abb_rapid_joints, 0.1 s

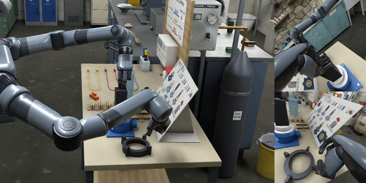R joints 45 63 -31 83 101 -69 -10, 640 -275 962, -21 30 -93, 82 57 0, 7, tips 17 30 107, 25 62 109, 6 44 75, -13 40 67. L joints 84 39 -56 73 121 -82 -54, 593 -17 1081, -3 -8 -100, 29 95 -9, 1, tips 16 -38 123, 24 -56 125, 6 -55 125, -13 -42 57. Torso joints 630. Camera 24 -1535 1744, 36 84 -39, 93 -37 6
T_ROB_R: MoveAbsJ [45.3,62.6,-31.5,82.5,100.8,-69.0,-9.8], vmax, fine, tool0;
T_ROB_R: g_MoveTo 7.0;
T_ROB_R: Set_thumb [16.8,29.5,107.3];
T_ROB_R: Set_index [25.4,62.5,108.6];
T_ROB_R: Set_middle [5.6,43.6,74.7];
T_ROB_R: Set_ring [-13.1,40.2,66.5];
T_ROB_L: MoveAbsJ [84.4,39.2,-55.7,73.4,121.0,-81.5,-53.6], vmax, fine, tool0;
T_ROB_L: g_MoveTo 1.4;
T_ROB_L: Set_thumb [16.4,-37.5,123.5];
T_ROB_L: Set_index [24.3,-55.7,124.9];
T_ROB_L: Set_middle [5.6,-55.1,124.6];
T_ROB_L: Set_ring [-13.4,-41.6,57.4];
Set_torso [630.0];

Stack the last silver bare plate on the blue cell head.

T_ROB_R: g_MoveTo 6.9;
T_ROB_R: Set_thumb [16.8,29.0,107.4];
T_ROB_R: Set_index [25.4,62.6,108.6];
T_ROB_R: Set_middle [5.6,43.6,74.9];
T_ROB_R: Set_ring [-13.3,40.2,65.7];
T_ROB_L: MoveAbsJ [84.5,39.4,-55.6,73.5,121.1,-81.7,-53.5], vmax, fine, tool0;
T_ROB_L: g_MoveTo 19.3;
T_ROB_L: Set_thumb [16.4,-26.5,123.5];
T_ROB_L: Set_index [25.3,-66.7,124.9];
T_ROB_L: Set_middle [5.6,-66.1,124.5];
T_ROB_L: Set_ring [-13.4,-40.6,62.4];
